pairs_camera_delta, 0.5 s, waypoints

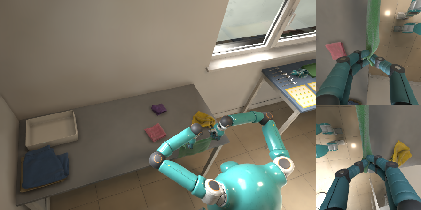R 399 222 1583, -12 51 85, -31 -83 46, 0, tips 0 -8 145, 12 4 147, -12 5 147. L 200 266 1528, -13 51 85, 30 83 -46, 0, tips 0 12 145, 12 -5 145, -12 -2 146. Base. Camera 1567, 7 -65 -76

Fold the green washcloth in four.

R: position x=+3 y=+25 z=+33 rotation rx=-0.1 ry=+0.1 rz=-0.1 thumb thumb_x=+0 thumb_y=+30 thumb_z=-19 index index_x=+0 index_y=-24 index_z=-14 middle middle_x=+0 middle_y=-24 middle_z=-13 | L: position x=-8 y=+27 z=+32 rotation rx=+0.0 ry=-0.1 rz=+0.0 thumb thumb_x=+0 thumb_y=-28 thumb_z=-16 index index_x=+0 index_y=+21 index_z=-11 middle middle_x=+0 middle_y=+22 middle_z=-13
